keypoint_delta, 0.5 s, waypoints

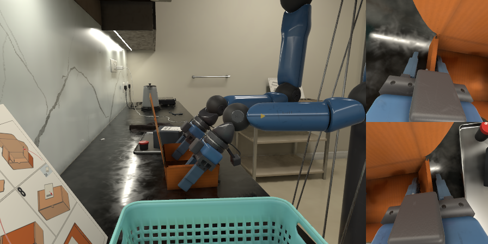R -31 271 854, -67 74 -8, -14 -2 99, 44. L -2 280 633, -64 76 -7, -12 -1 99, 44. Base. Camera 1167, 0 18 98, 100 1 0

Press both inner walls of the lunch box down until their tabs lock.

R501495488489501567498489505 L502510504494495497496494497 B500500500
